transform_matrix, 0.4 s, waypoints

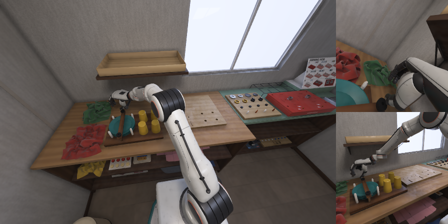R 757 458 979, 22 38 -90, 46 77 44, 44, tips 18 35 176, 34 100 178, 9 100 178, -14 58 94, -30 55 85. Base. Head -8 45. Camera 23 147 1590, 70 -10 -70, -14 -99 0
matrix: -0.863 0.455 0.220 0.757 0.506 0.775 0.379 0.458 0.002 0.438 -0.899 0.979; gripper: 0.044; thumb: 0.018 0.035 0.176; index: 0.034 0.100 0.178; middle: 0.009 0.100 0.178; ring: -0.014 0.058 0.094; little: -0.030 0.055 0.085
base: 0.000 0.000 0.000
head: -0.141 0.780

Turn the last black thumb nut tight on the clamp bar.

matrix: -0.863 0.455 0.219 0.758 0.505 0.776 0.378 0.447 0.002 0.437 -0.900 0.976; gripper: 0.057; thumb: 0.019 0.021 0.177
